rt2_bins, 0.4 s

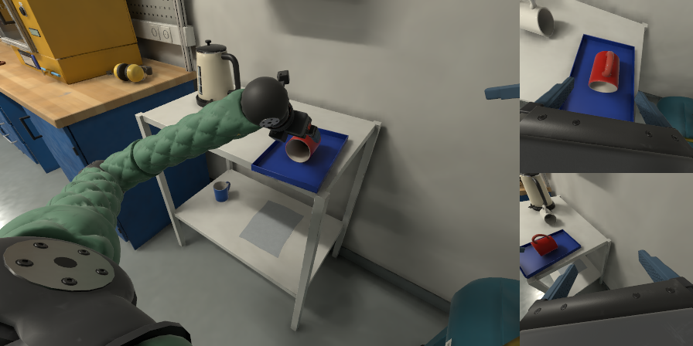R 795 -62 294, 62 64 -46, 78 -54 31, 110. L 650 318 126, 75 6 -66, 8 -100 0, 110. Camera 131 52 453, 63 46 -63, 59 -81 0

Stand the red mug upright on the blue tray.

0 128 128 128 128 128 128 0 159 131 101 128 128 131 0
